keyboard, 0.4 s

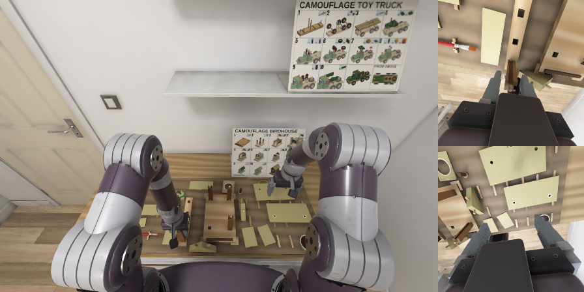R 266 642 391, 0 100 0, 100 0 -2, 94. L -162 743 270, 0 100 0, 100 0 -1, 40. Base. Camera 863, 0 69 73, 100 0 0

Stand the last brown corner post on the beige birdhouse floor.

L> x40
